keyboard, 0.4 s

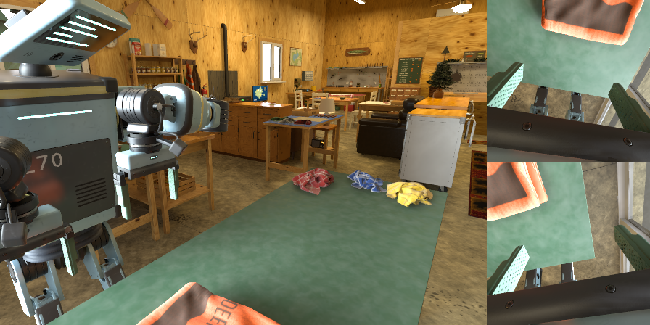R -349 322 389, 0 100 0, -61 0 -80, 110. L -205 262 577, -1 100 0, -61 -1 -79, 110. Base. Camera 1374, 0 29 96, 100 2 0

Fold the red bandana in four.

B -2 17 0.0
